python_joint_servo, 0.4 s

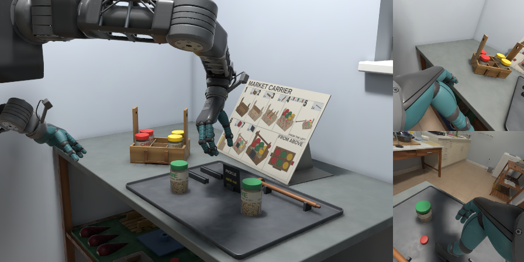R joints 88 72 -111 101 89 -101 -140, 377 -481 142, 11 -31 -94, -99 6 -13, 58, tips 15 10 125, 24 83 126, 7 83 125, -10 40 66. L joints -2 16 -90 122 -51 -98 141, 192 -82 84, 40 -56 -72, -71 -69 15, 96, tips 15 12 123, 21 -106 124, 4 -106 125, -13 -107 122. Torso joints 434. Base. Camera -543 -1120 474, 76 60 -25, 62 -78 0
right.servo_j([1.530, 1.263, -1.931, 1.766, 1.551, -1.762, -2.438])
right.gripper.move(0.058)
right.move_thumb(0.015, 0.010, 0.125)
right.move_index(0.024, 0.083, 0.126)
right.move_middle(0.007, 0.083, 0.125)
right.move_ring(-0.010, 0.040, 0.066)
left.servo_j([-0.037, 0.284, -1.565, 2.123, -0.886, -1.705, 2.462])
left.gripper.move(0.096)
left.move_thumb(0.015, 0.012, 0.123)
left.move_index(0.021, -0.106, 0.124)
left.move_middle(0.004, -0.106, 0.125)
left.move_ring(-0.013, -0.107, 0.122)
torso.move(0.434)
base.move(0.000, 0.000, 0.000)

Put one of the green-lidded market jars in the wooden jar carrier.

right.servo_j([1.501, 1.374, -1.893, 1.599, 1.702, -1.757, -2.453])
right.move_middle(0.006, 0.083, 0.125)
